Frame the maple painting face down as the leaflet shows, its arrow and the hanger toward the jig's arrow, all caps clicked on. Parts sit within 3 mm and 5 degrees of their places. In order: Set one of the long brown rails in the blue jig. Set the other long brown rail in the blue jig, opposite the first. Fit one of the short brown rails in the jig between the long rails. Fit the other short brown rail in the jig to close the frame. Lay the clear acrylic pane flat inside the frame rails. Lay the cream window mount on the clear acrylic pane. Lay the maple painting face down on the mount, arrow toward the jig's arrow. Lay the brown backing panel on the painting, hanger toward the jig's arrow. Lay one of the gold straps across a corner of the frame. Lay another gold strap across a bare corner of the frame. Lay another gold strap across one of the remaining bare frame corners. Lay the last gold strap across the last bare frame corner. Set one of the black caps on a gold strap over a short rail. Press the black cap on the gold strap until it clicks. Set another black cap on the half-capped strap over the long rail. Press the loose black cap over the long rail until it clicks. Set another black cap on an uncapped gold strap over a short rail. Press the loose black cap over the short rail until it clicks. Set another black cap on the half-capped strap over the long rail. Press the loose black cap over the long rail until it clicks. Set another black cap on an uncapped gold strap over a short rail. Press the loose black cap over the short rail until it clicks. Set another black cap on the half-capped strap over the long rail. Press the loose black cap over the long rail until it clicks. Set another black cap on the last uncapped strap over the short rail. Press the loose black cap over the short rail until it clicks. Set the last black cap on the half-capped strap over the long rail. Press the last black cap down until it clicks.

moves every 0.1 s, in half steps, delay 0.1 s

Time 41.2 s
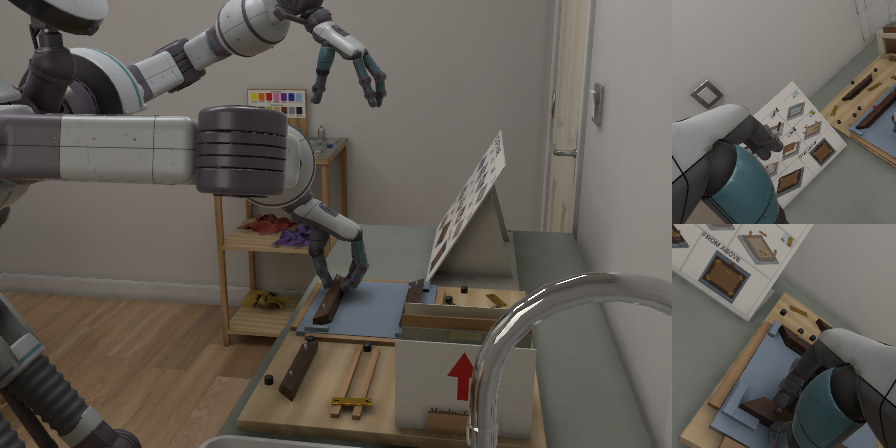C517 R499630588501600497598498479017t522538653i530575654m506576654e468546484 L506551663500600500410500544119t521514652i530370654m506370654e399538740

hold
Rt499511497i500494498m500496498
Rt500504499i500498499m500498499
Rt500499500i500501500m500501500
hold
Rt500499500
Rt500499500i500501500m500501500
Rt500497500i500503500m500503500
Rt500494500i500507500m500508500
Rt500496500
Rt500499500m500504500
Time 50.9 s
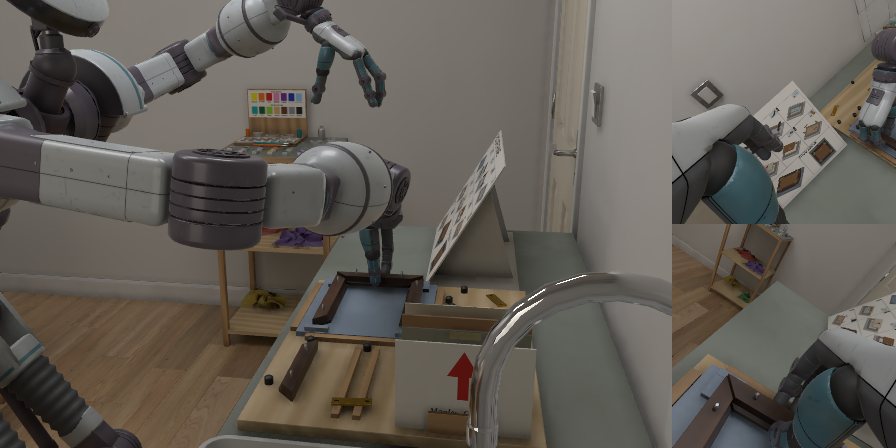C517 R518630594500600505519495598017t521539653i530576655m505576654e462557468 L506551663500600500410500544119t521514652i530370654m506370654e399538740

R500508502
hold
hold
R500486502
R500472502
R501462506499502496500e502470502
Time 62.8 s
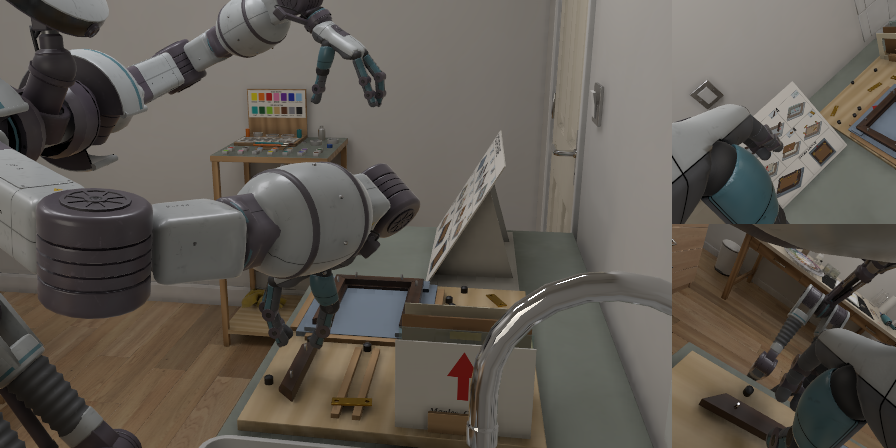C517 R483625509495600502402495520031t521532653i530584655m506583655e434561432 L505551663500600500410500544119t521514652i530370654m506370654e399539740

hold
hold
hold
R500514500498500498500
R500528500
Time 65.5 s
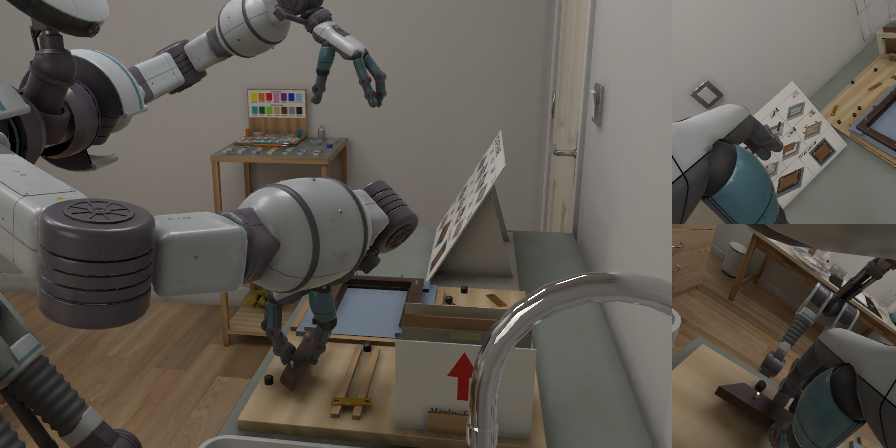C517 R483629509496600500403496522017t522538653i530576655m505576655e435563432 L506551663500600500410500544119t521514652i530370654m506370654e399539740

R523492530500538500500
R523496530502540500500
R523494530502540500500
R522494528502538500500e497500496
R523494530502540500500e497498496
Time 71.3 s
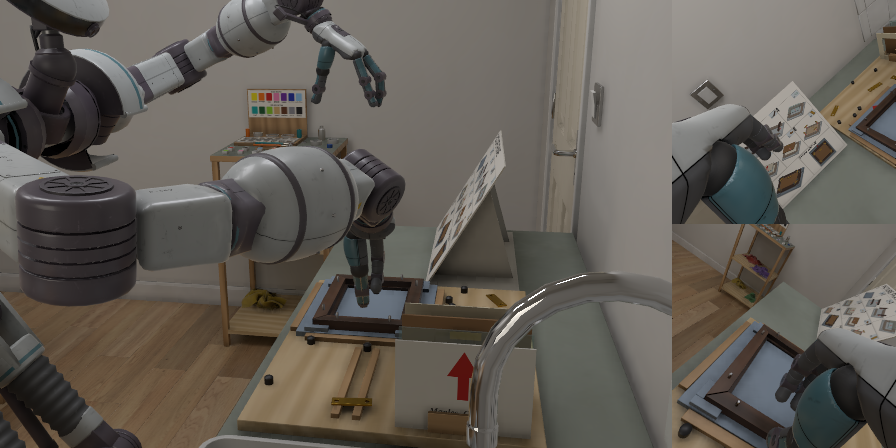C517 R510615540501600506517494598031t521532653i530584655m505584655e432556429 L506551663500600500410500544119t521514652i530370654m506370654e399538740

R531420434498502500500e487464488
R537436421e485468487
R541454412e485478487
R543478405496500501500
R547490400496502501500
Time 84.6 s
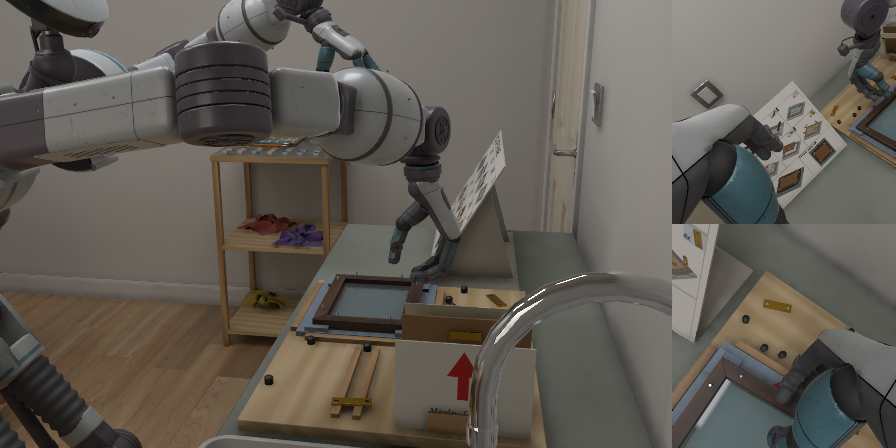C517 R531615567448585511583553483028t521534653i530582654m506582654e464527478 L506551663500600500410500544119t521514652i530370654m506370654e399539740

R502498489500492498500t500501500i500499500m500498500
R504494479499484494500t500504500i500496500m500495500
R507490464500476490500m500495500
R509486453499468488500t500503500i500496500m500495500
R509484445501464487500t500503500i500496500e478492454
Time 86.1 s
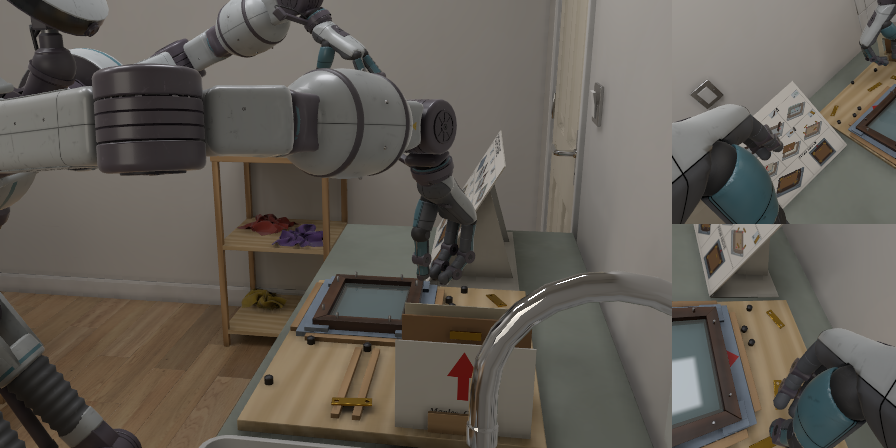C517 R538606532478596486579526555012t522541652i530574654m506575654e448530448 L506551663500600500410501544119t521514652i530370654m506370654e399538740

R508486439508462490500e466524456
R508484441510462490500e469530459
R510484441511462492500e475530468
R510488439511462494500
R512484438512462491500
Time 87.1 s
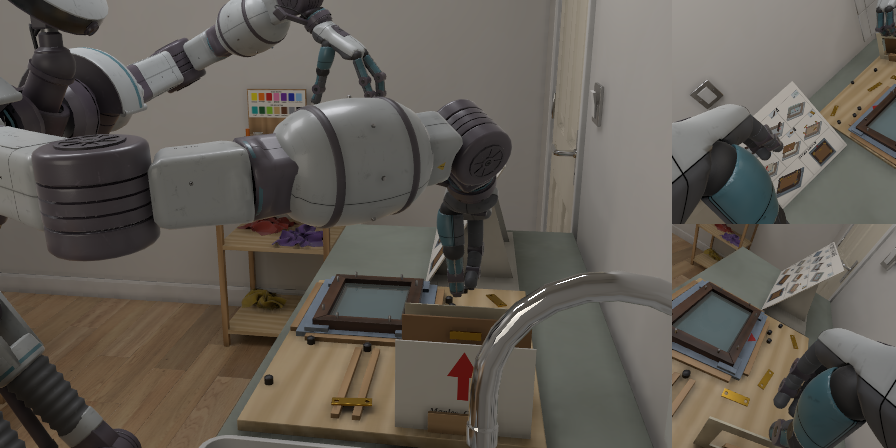C517 R543599502499600498530502595014t521540653i530575655m506575654e437546433 L506551663500600500410500544119t521514652i530370654m506370654e398538740

R505512476504484499500
R502510491
hold
hold
R500500500
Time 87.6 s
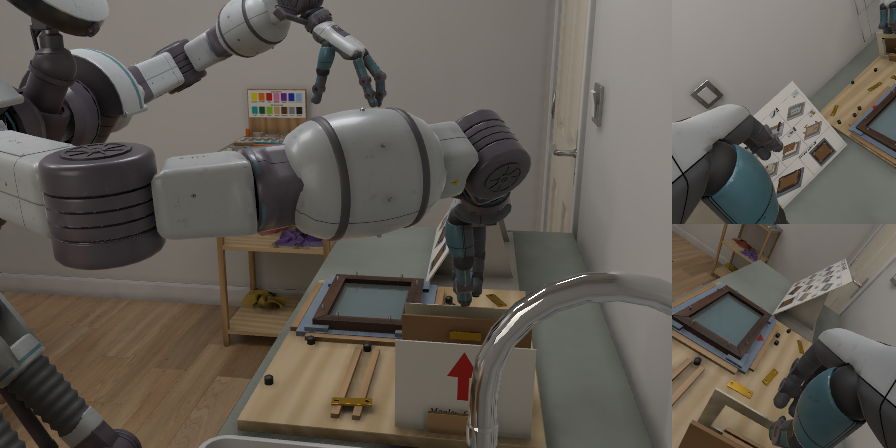C517 R544600497500600500520500598014t521540653i530575655m506575654e438549434 L506551663500600500410500544119t521514652i530370654m506370654e399538740

hold
R500506500
R500514500
R500520498
R500522498
R500522498498500498500
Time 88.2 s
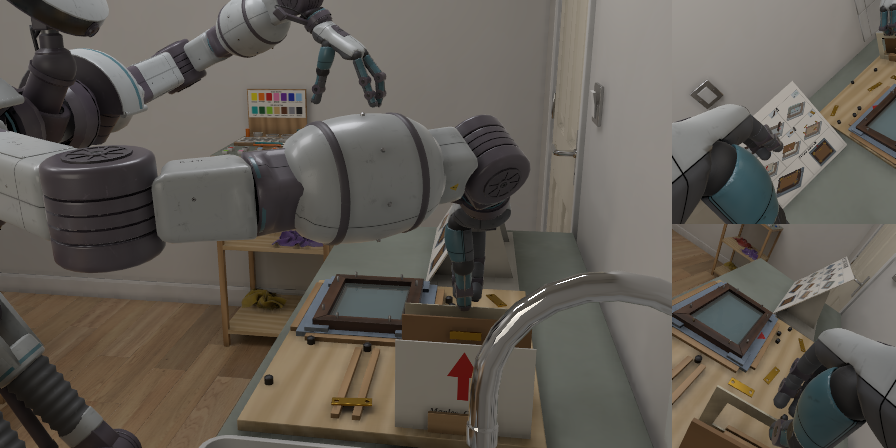C517 R544603497500600500521500598014t521540653i530575655m506575654e438550434 L506551663500600500410500544119t521514652i530370654m506370654e399538740

R500524500
R500518500
hold
hold
hold
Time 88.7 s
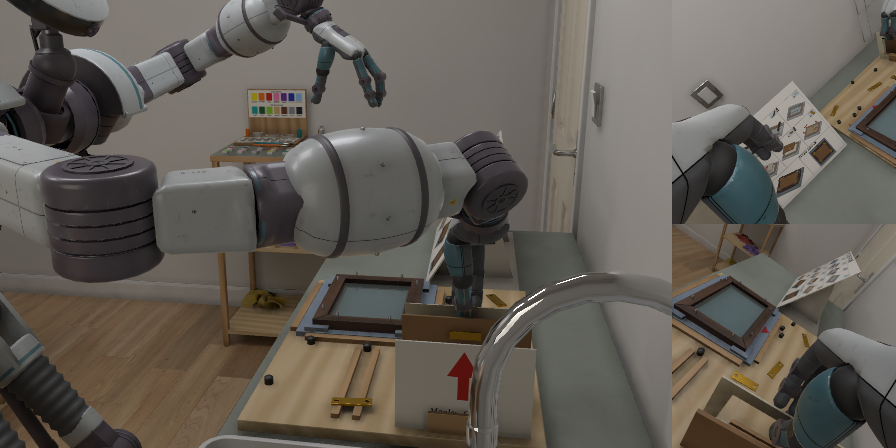C517 R544607497500600499521501598014t521540653i530575655m506575654e438552434 L506551663500600500410500544119t521514652i530370654m506370654e399538740

Rt500502500i500499500m500499500
Rt500505500i500495500m500495500
Rt500505500
Rt500505500i500495500m500495500
Rt500504500i500495500m500495500
Rt500504500i500495500m500495500
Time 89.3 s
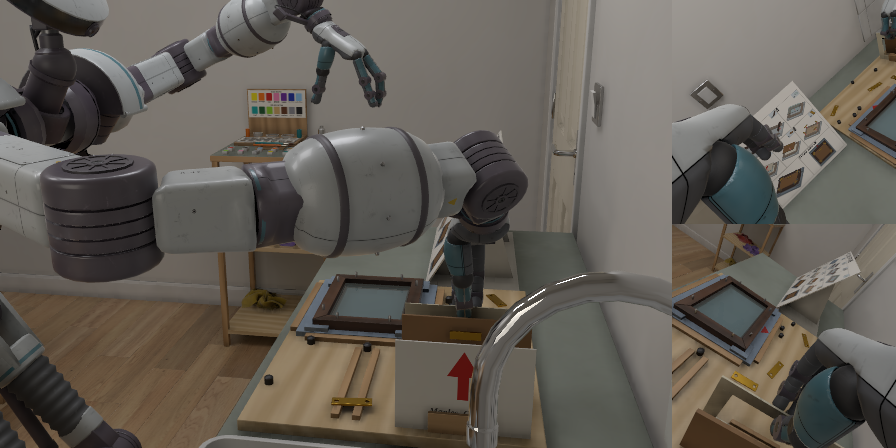C517 R544607497500600499521501598004t521545653i530570655m506570654e438552434 L506551663500600500410500544119t521514652i530370654m506370654e399538740

R500496500t500504500i500495500m500496500
R500478500t501506498i500496498m500499499
R500452500t502514494i500493496m500497497e504472501
R497422507498502500500t502520492i500489495m501495496e502456502
R493408516496508501500t502518493e500450500
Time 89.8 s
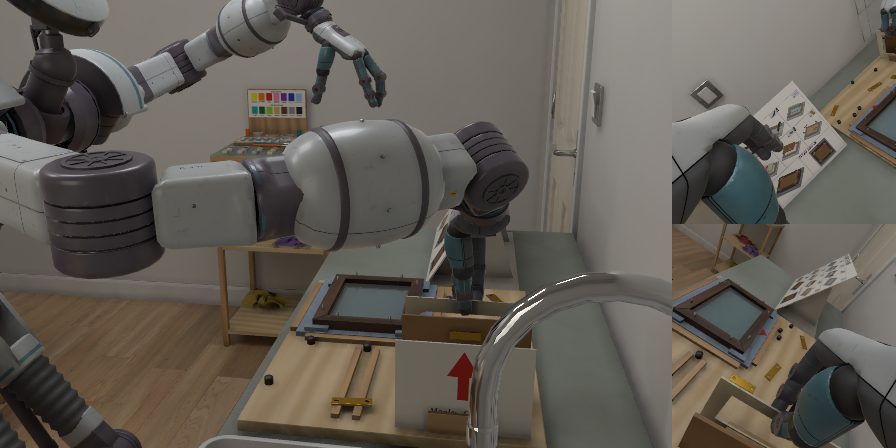C517 R544601497500600499521501598000t522549653i530567654m506567654e438547434 L506551663500600500410500544119t521514652i530370654m506370654e399539740

R487416535495520503500e493442497
R482440553491532504500e493446497
R481458563487538505500e494446501
R479474566487538505500e499452506
R481482565489538506500e504450511
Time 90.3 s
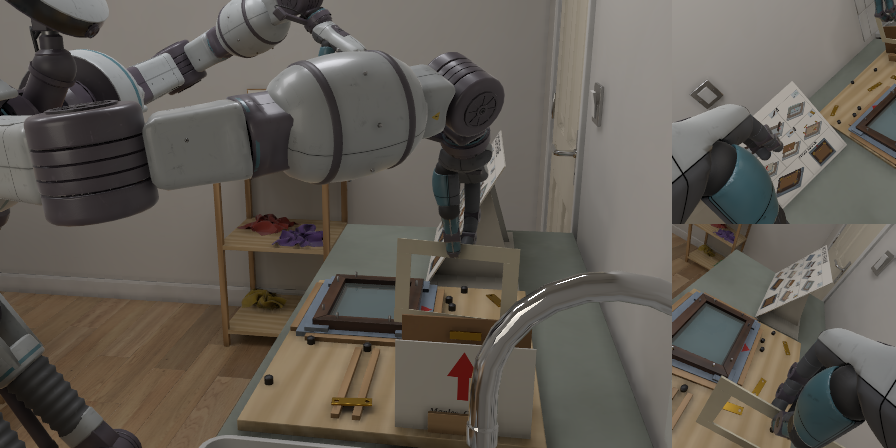C517 R541585506497600492539508592000t522549652i530566654m506567654e437536434 L505551663500600500410500544119t521514652i530370654m506370654e399539740

R479494566489538506500e508456517
R481496565489540506500e514450526
R481498565489540508500
R481502563490538510500
R481498565490538510500
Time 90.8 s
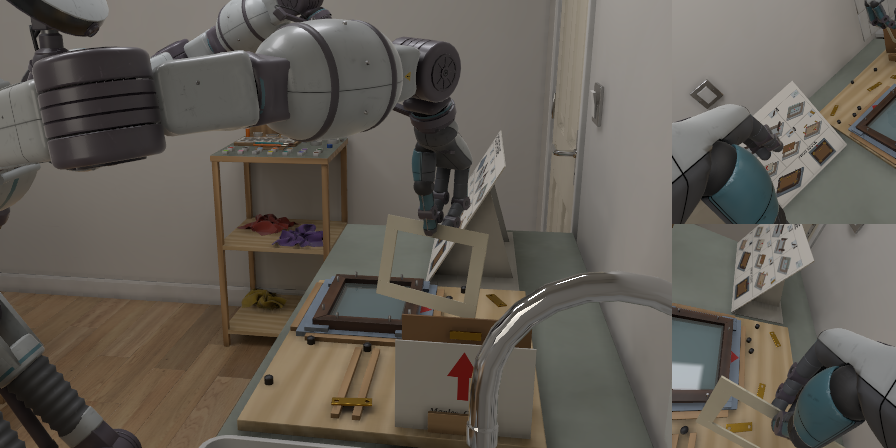C517 R535583522487598485567520572000t522549652i530566654m506567654e439524439 L505551663500600500410500544119t521514652i530370654m506370654e399539740

R481502563490538510500
R483500563492538510500e525454550
R483500563492538510500e526456554
R481498563492538512500
R481502563493538514500
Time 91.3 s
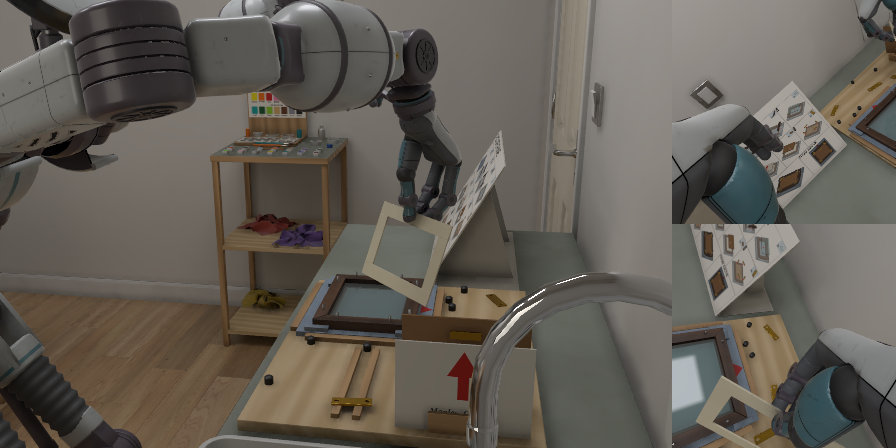C517 R530582538473595484584531544000t522549652i530566654m506567654e445513451 L506551663500600500410500544119t521514652i530370654m506370654e399538740

R482500561495538513500
R482506561495538513500
R482512561497538513500e524480556
R482528561497538513500
R482544559497538513500
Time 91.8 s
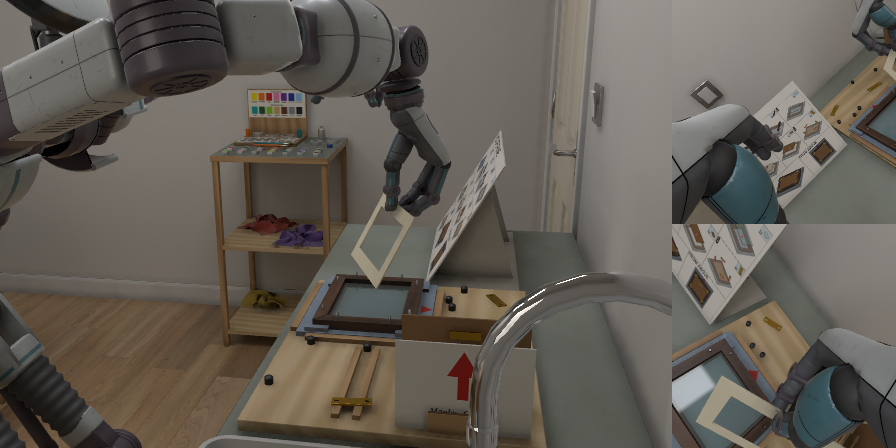C517 R525584554458590491589543512000t522549652i530566654m506567654e453508465 L506551663500600500410500544119t521514652i530370654m506370654e399539740

R481564555499536513500
R486572550500532510500e527524539
R489566535500524508500e523524534
R492550522499516506500e515518521
R496528511
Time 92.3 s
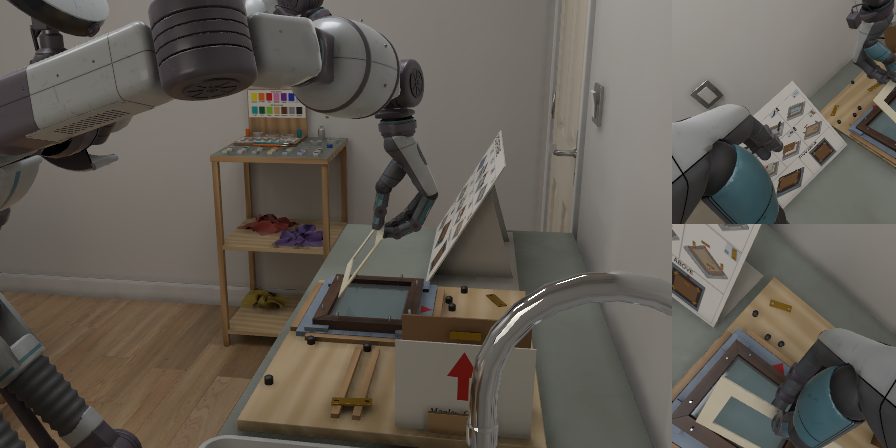C517 R520598568448585504584552486000t522549652i530566654m506567654e459512477 L506551663500600500410500544119t521514652i530370654m506370654e399538740

hold
hold
hold
R498510500499502496500
R498520502497502495500
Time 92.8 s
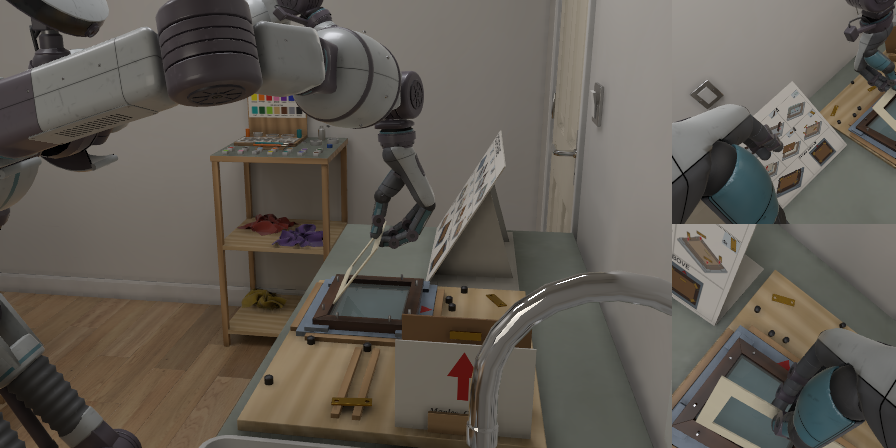C517 R519602569447585505583553483000t522549652i530566654m506567654e461513478 L506551663500600500410500544119t521514652i530370654m506370654e399538740

R498524502
R499520504
R499516504502502500500
R496510503504504499500
R493506495506504499500
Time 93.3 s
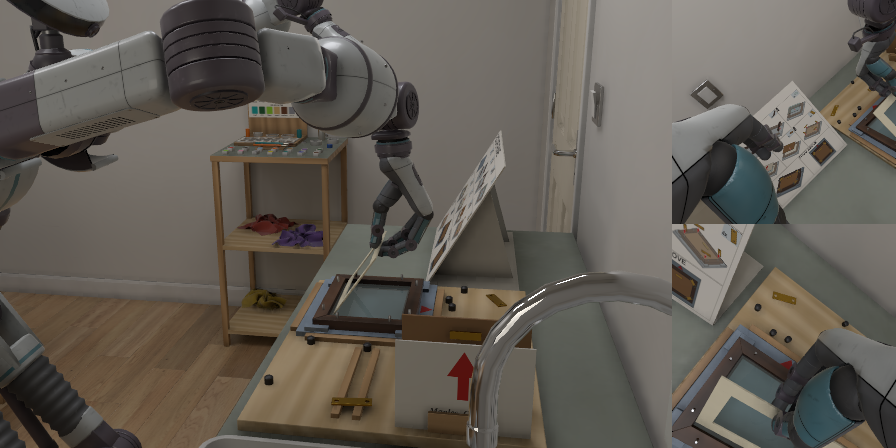C517 R519607570449586506584551482000t522549652i530566654m506567654e461515479 L506551663500600500410500544119t521514652i530370654m506370654e399538740

R490506492506504499500
R488506492504504499500
R487504497
Rt503516494i499488495m500494498
hold
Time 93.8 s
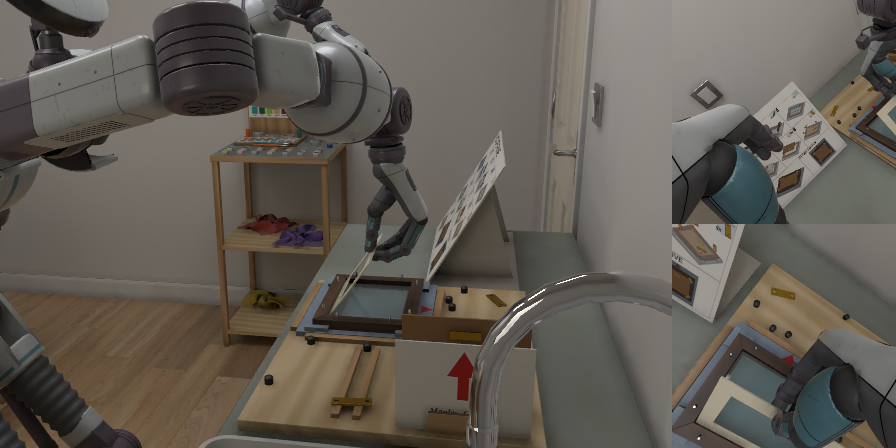C517 R516608569450586510584551481000t522549652i530566654m506567654e460516475 L506551663500600500410500544119t521514652i530370654m506370654e399538740

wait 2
Rt502513496i499491497m500496498
Rt501504499i500497499m500498499
Rt500499500i500501500m500501500
hold
Ri500501500m500501500
Rt500499500i500501500m500501500
Rt500497500i500503500m500503500
Rt500492500i500509500m500508500
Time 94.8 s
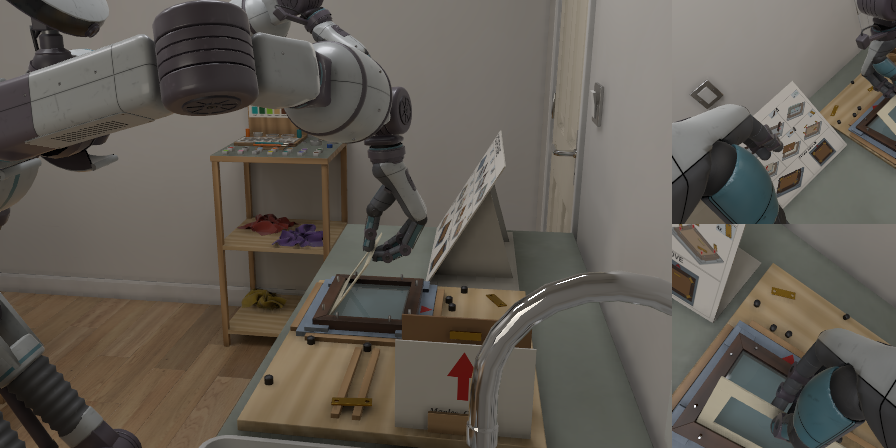C517 R516608569450586510584551481002t522546653i530568655m506569654e460516475 L506551663500600500410500544119t521514652i530370654m506370654e399538740

Rt500489500i500511500m500510500
Rt500490500i500511500m500510500
hold
hold
hold
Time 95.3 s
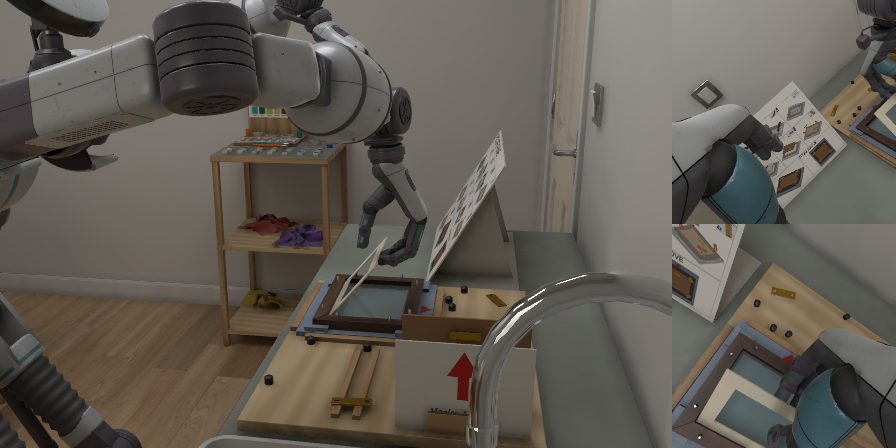C517 R516608569450586510584551481027t522534653i530582654m506582654e460516475 L506551663500600500410500544119t521514652i530370654m506370654e399538740

hold
R502502500
R504502499
R506504499
R512506498
R520514496e506506511
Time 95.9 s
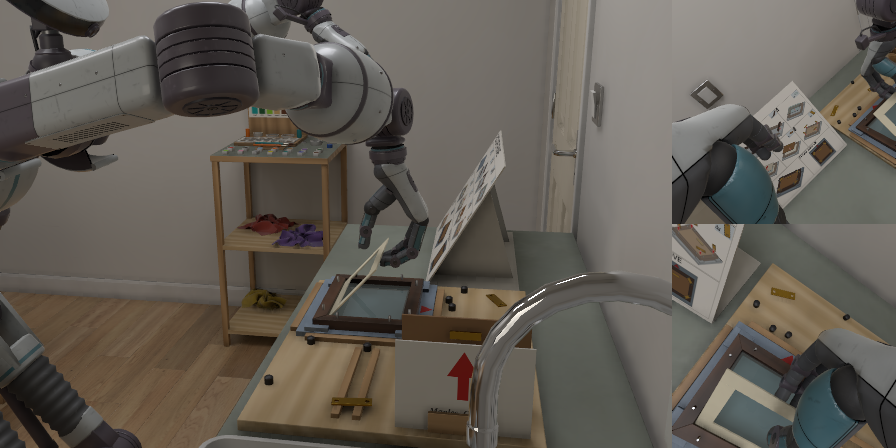C517 R517609569450586510584551481028t522534653i530582654m506582654e460516475 L506551663500600500410500544119t521514652i530370654m506370654e399538740

R525522495
R525530495
R525536495
R522540495
R520538496
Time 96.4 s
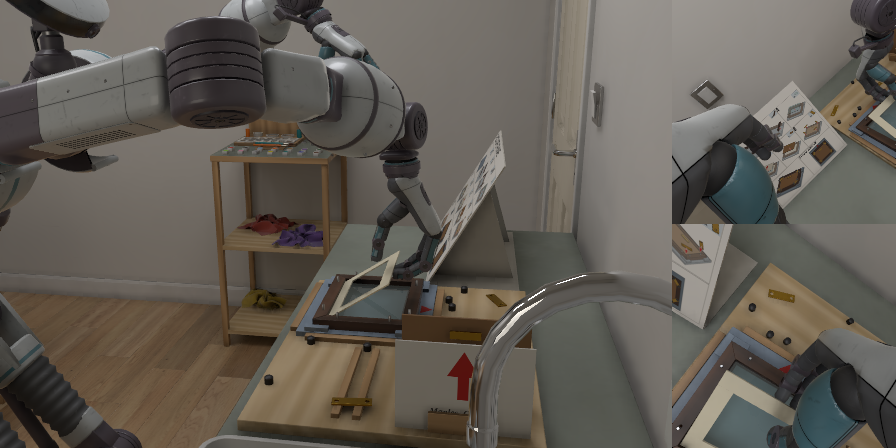C517 R523615568450586510584551481028t522534653i530582654m506582654e462520477 L506551663500600500410500544119t521514652i530370654m506370654e399539740

R516534497
R512530498e506512507
R508526498
R506520499
R504520497
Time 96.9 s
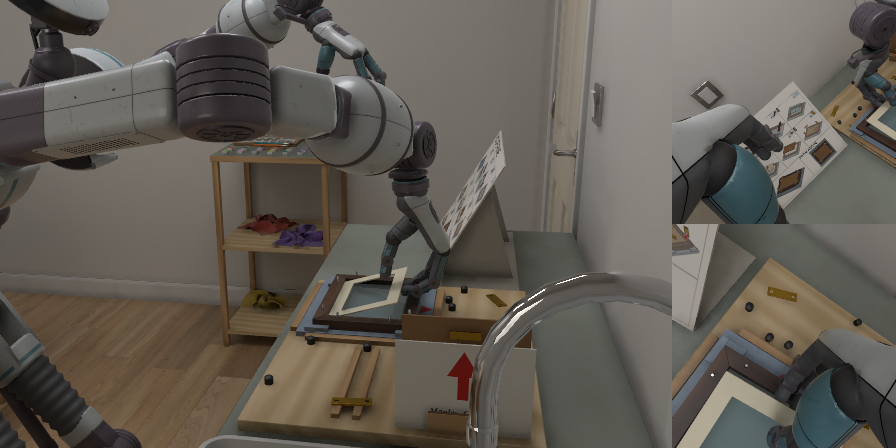C517 R527623567450586510584551481028t522534653i530582654m506582654e464525479 L506551663500600500410500544119t521514652i530370654m506370654e399538740

R508510498
R510504498
R512500498
R512492498
R510476498
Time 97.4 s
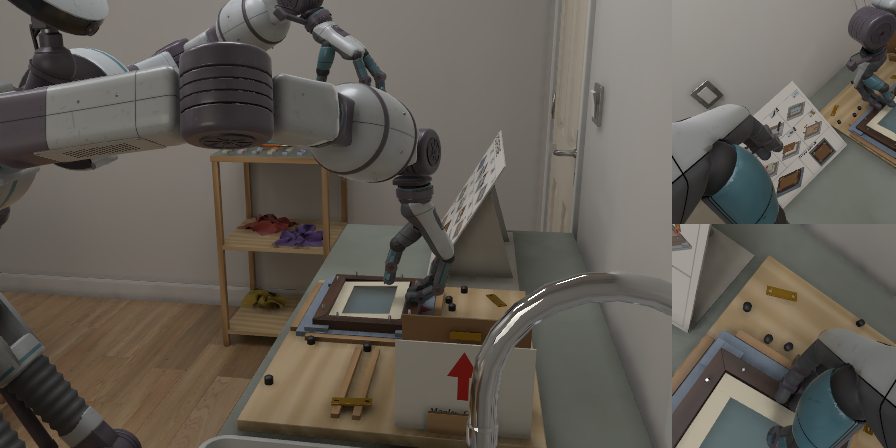C517 R529625567450586510584551481028t522534653i530582654m506582654e465528479 L506551663500600500410500544119t521514652i530370654m506370654e399538740

R506462499
R504454499e494474499
R502458500e494474499
R502474500
hold
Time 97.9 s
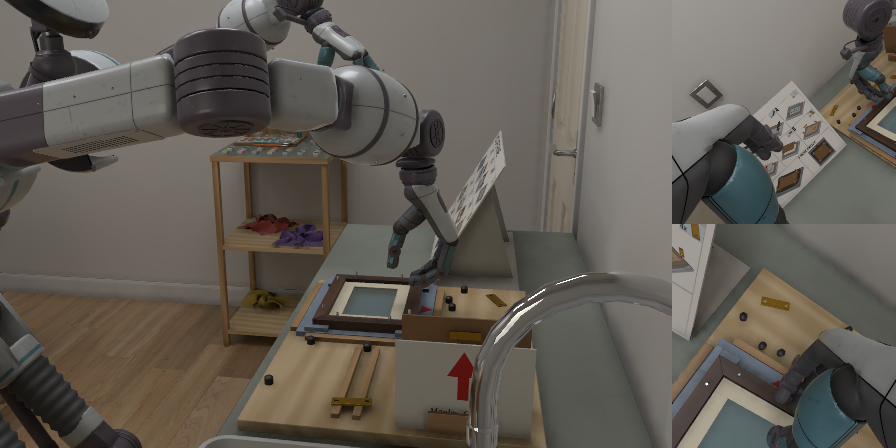C517 R530616566450586510584551481028t522534653i530582654m506582654e464524479 L506551663500600500410500544119t521514652i530370654m506370654e399539740

hold
hold
hold
R499496486500492498500t500503500i499497500m500497500
R502492469499486494500t500504500i499496500m500495500
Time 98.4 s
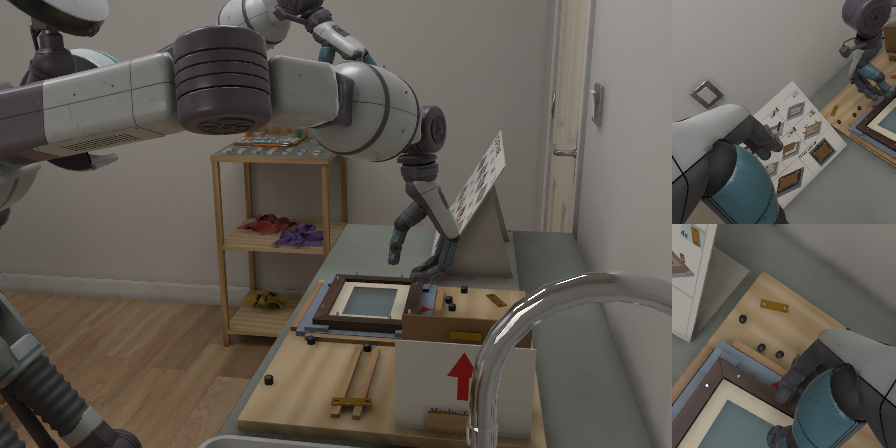C517 R531615566450586510584551481028t522534653i530582654m506582654e464523479 L506551663500600500410500544119t521514652i530370654m506370654e399538740

R504488450500478492500i500495500
R503486438500472490500t500503500i500495500m500496500e474494444
R503486428502466489500t500503500e468490437
R504484423501464487500t500500501i499500500m499500500
R504482422501464487500t500503499i500497499m500499499
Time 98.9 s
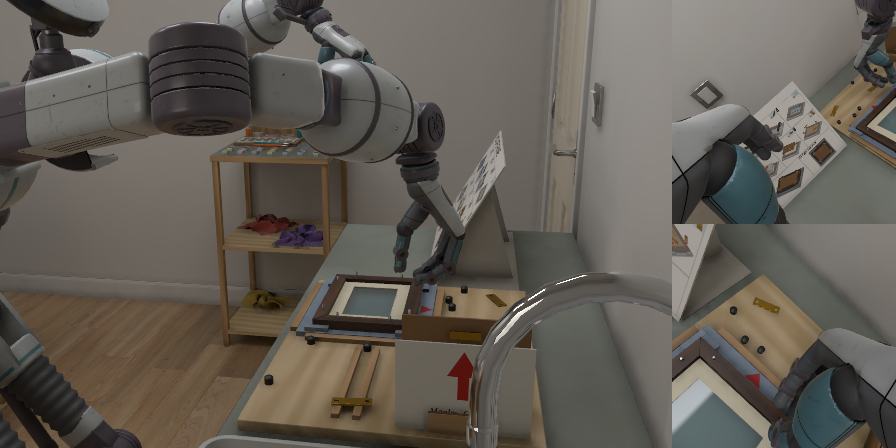C517 R532612551456590499590544502016t522539653i530575655m506576654e459521469 L506551663500600500410500544119t521514652i530370654m506370654e399538740

R502484422501464487500t499500500i500499500m500499500
R502484422504464489500t500502500m501500500e459510431
R504484422504464489500t500506499i500497499m500499500e455508432
R504484420504464489500t501512497i500493498m500497499e456512436
R504480420506464489500t500499500i500501500m499500500e454516436
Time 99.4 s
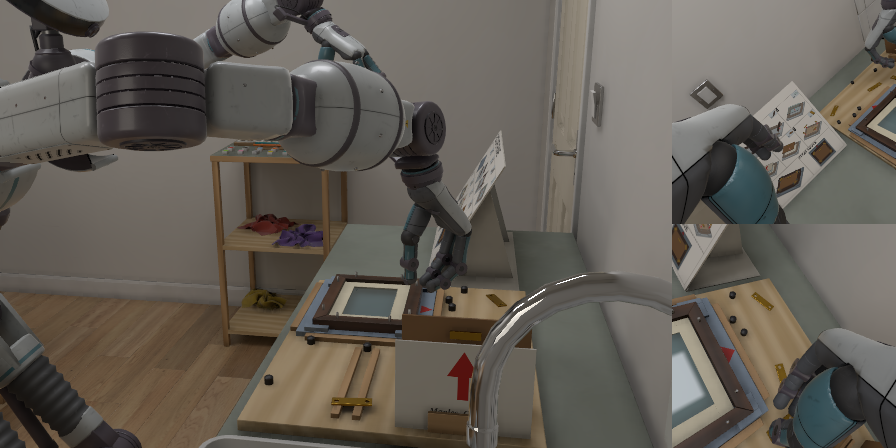C517 R533608531469594488589534532010t522544652i530573654m506575654e448523451 L506551663501600500410501544119t521514652i530370654m506370654e399538740

R502486420506464489500m500501501e454524438
R504482422508464488500t499493502e453524440
R504484420508464490500e454530444
R503486418509464492500e457532450
R504486420509464492500e460536455
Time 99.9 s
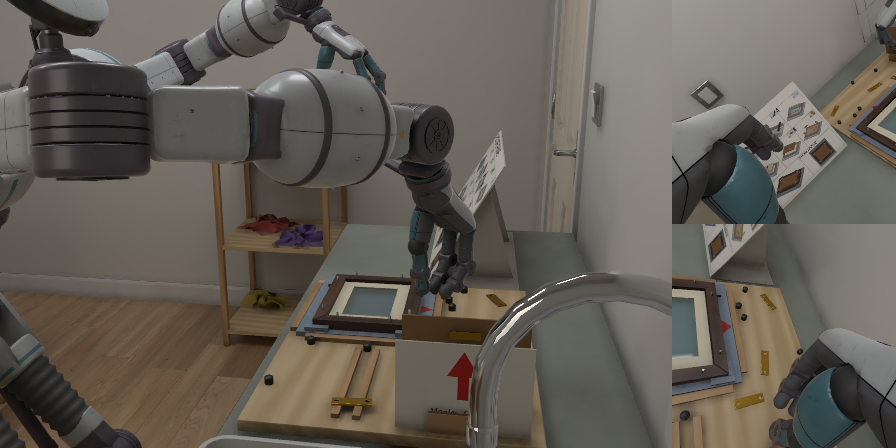C517 R534604511482597486576523560014t521541653i530575654m506575655e436528435 L506551663501600500410500544119t521514652i530370654m506370654e399538740

R506482419509464492500e464530463
R504486420509464492500e466536466
R506482419509464492500e472530473
R503486418511464494500e477532478
R505484417511462494500e487528486
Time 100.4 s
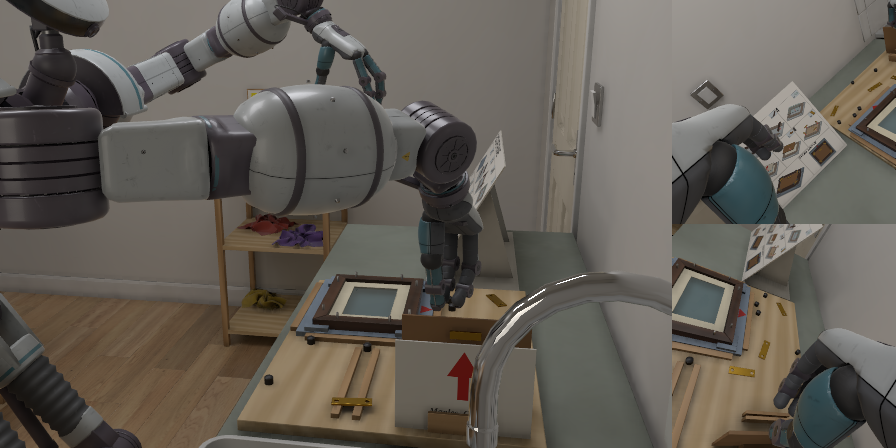C517 R536600490493599490555512583014t521540653i530575654m506575655e427537425 L506551663501600500410501544119t521514652i530370654m506370654e399538740

R505484417511462494500e492524491
R506486419509464496500
R505490425510466498500
R505496436508470498500
R503512456504480499500
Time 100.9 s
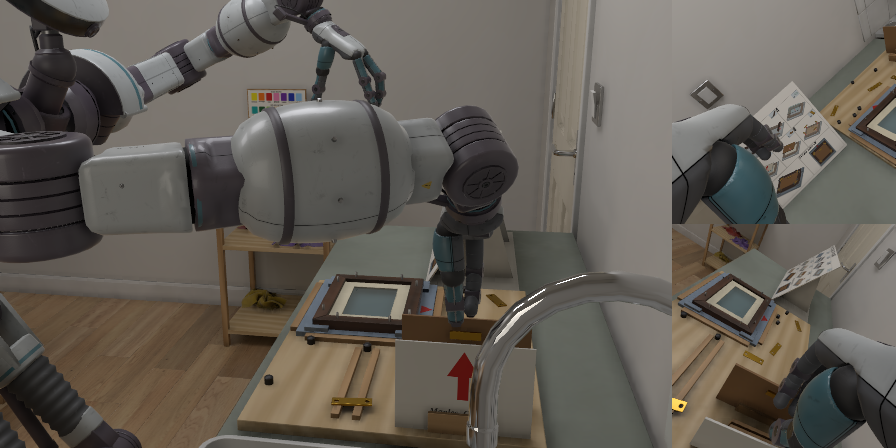C517 R537597471500600499526501596014t521540653i530575654m506575655e425543423 L506551663501600500410500544119t521514652i530370654m506370654e399538740

R502526479
R501524496500498500500
hold
hold
R500500502
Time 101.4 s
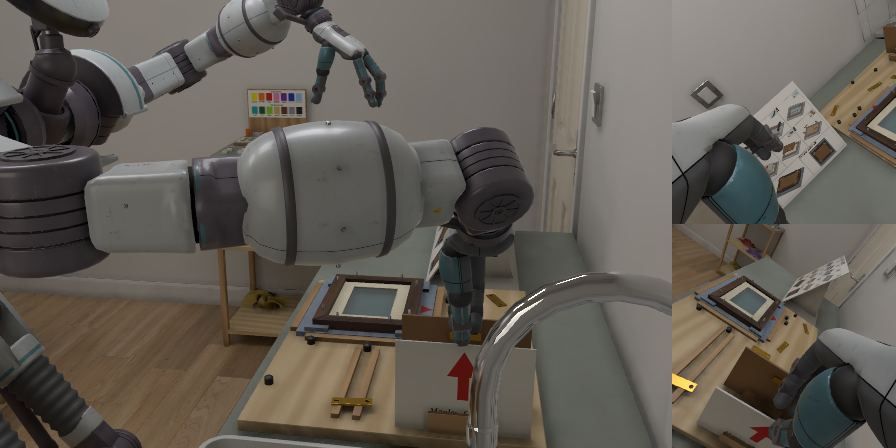C517 R538600466500600501520499598014t521540653i530575654m506575655e426547424 L506551663500600500410500544119t521514652i530370654m506370654e399538740

hold
hold
R500508500
R500516500498500500500e502498502
R500524498
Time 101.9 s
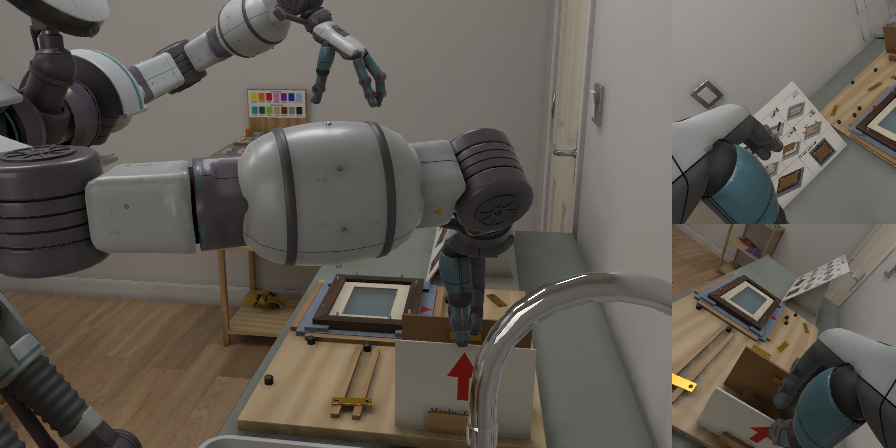C517 R538601466500600500520500598014t521540653i530575654m506575655e427547424 L506551663500600500410500544119t521514652i530370654m506370654e399538740

R500522498
R500524498498500500500
R500520500
hold
R500506500
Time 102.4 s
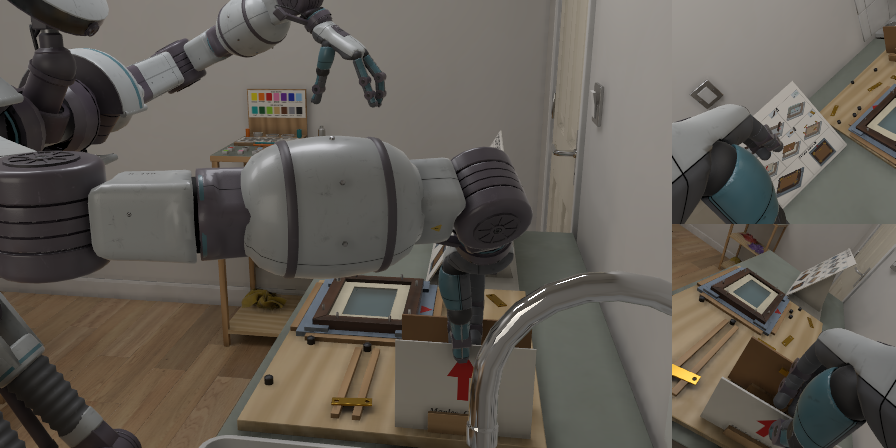C517 R537607466500600499520501598014t521540653i530575654m506575655e427549425 L506551663500600500410500544119t521514652i530370654m506370654e399538740

hold
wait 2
Rt500504500i500498501m500496500
Rt500505500i500497501m500494500
Rt500505500i500495500m500494500
Rt500505500i500493500m500494500
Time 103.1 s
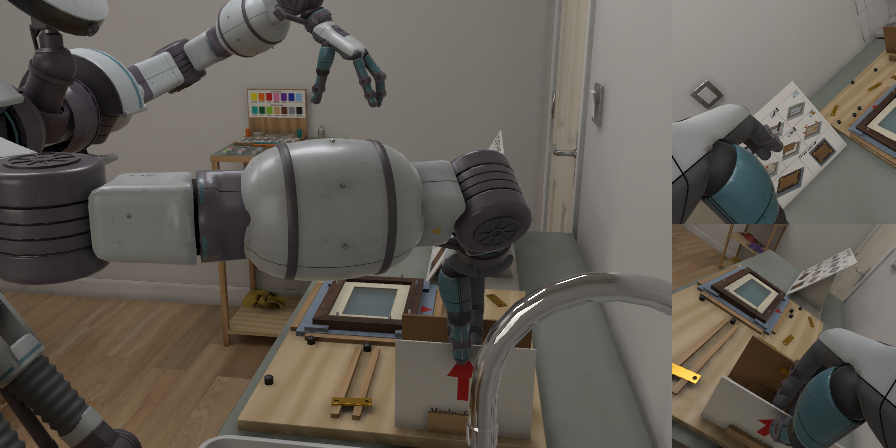C517 R538607466500600499520501598006t521545653i530572655m506570655e427549425 L506551663500600500410500544119t521514652i530370654m506370654e399538740

Rt500504500i500494500m500494500
Rt500504500i500494500
R500488500t500504499i500497499m500498499
R500466500t501511496i500493497m500497497
R500438502t502518493i500490495m500495496e500468500
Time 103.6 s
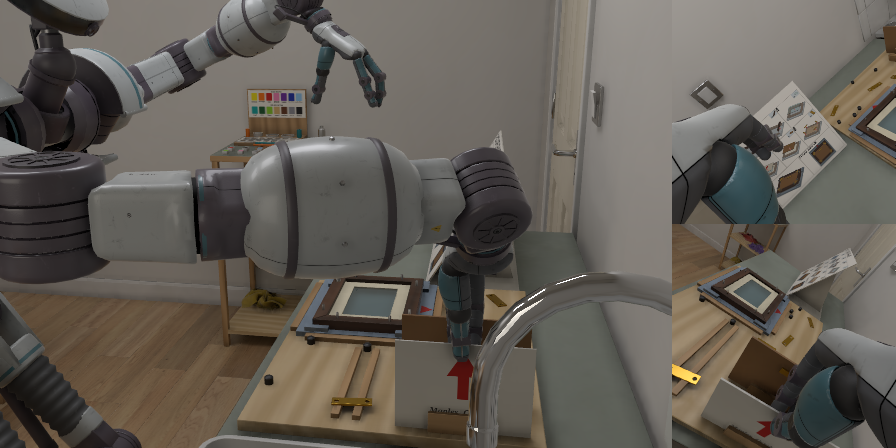C517 R538606466500600499520501598000t521547654i530566655m506567655e427549425 L506551663500600500410500544119t521514652i530370654m506370654e399538740

R497412507498502502500t502518493i500489495m500494497e498454502
R495398524496508503500t502518493i499488495m501493497e494446501
R491394547494518501500
R487408566491528504500
R486416579489534504500m500493497
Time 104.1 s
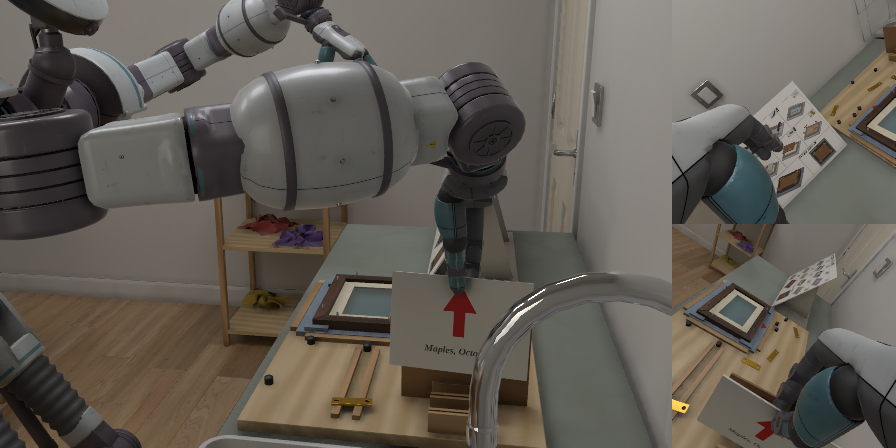C517 R536583472499600496529505596000t522549653i529566655m506566655e426538424 L506551663500600500410500544119t521514652i530370654m506370654e399538740

R487432586489536504500e495438507 Le498500500
R486454589489536504500e501442512
R486474591489536506500e506450517
R486490591489538506500e513456522
R486498591489538508500e516454527
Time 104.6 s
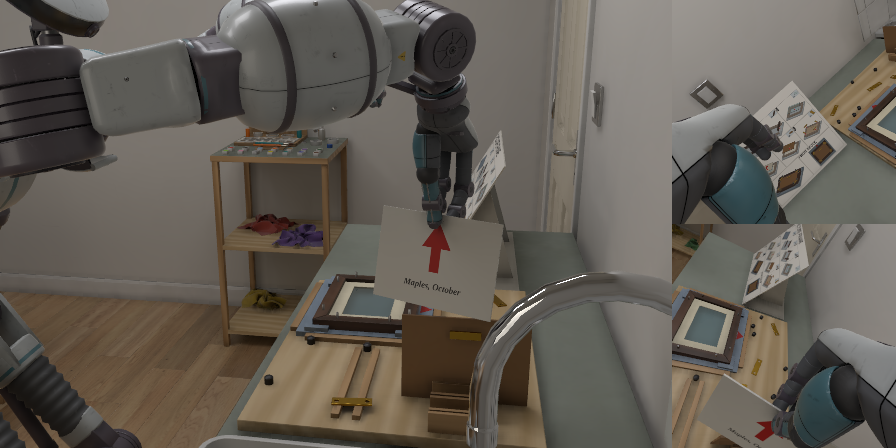C517 R533570494491599486557516581000t521549653i529566655m506566655e426524427 L505551663500600500410500544119t521514652i530370654m506370654e399538740

R486500591491538508500e521452534
R486500589491538508500
R486498589492538510500
R486498591492538510500
R488502590492540510500e537452562
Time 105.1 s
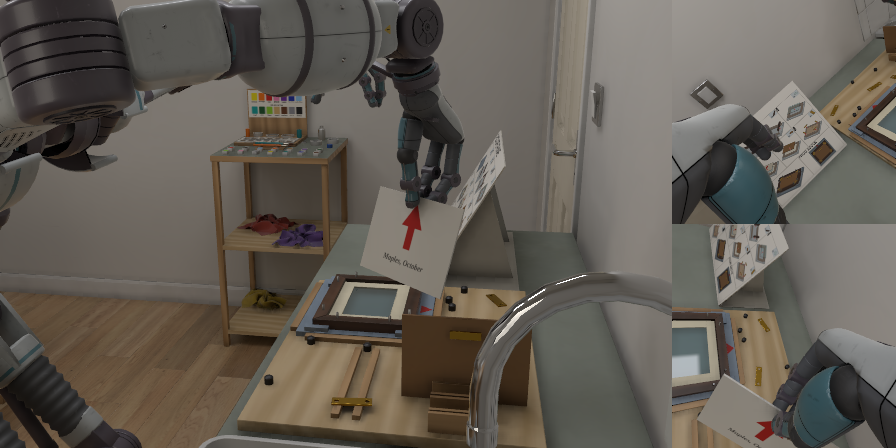C517 R529570516478596483578527556000t521549653i529566655m506566655e432512436 L506551663500600500410500544119t521514652i530370654m506370654e399538740

R486502589492538512500e536450566
R486500589492538512500e538452572
R488498588494538511500
R487500586495538513500
R487508586497538513500
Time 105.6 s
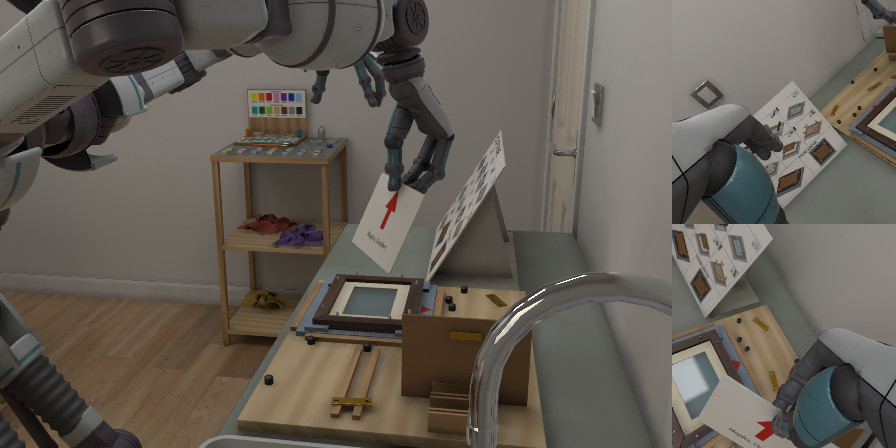C517 R525570539464592487589538525000t521549653i529566655m506566655e441501453 L506551663500600500410500544119t521514652i530370654m506370654e399538740

R487518586497538513500e536480574
R487536586497538513500e536486576
R487554584499536513500e540502573
R488574578499534513500e539520561
R491582563500530510500e538528553
